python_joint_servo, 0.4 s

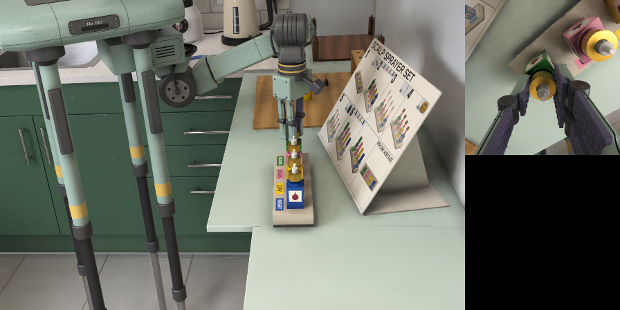R joints 21 109 71 97 -112 -105 123, 362 -453 1012, 0 0 -100, -92 -38 0, 25. Torso joints 604. Base. Camera -245 -1577 1585, 33 83 -44, 91 -40 -7
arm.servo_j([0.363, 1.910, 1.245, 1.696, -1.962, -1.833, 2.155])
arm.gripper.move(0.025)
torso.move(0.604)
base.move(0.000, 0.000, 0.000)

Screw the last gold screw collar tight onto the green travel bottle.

arm.servo_j([0.363, 1.909, 1.244, 1.696, -1.961, -1.834, 2.162])
arm.gripper.move(0.044)
